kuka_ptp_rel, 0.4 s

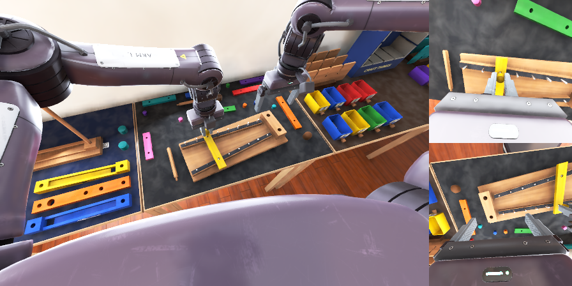R joints 131 50 -133 108 -73 20 136, 466 -282 942, 0 0 -100, -9 100 0, 110. L joints 101 0 -113 82 -68 14 6, 468 -52 838, 0 0 -100, 23 -97 0, 17. Torso joints 671. Base. Camera 121 -15 1364, 48 -9 -87, -19 -98 0

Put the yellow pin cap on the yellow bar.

L: PTP_REL {A1 -1.63, A2 -0.52, A3 -1.05, A4 -1.23, A5 1.10, A6 -0.98, A7 -0.52}
L: GRIP(0.0)
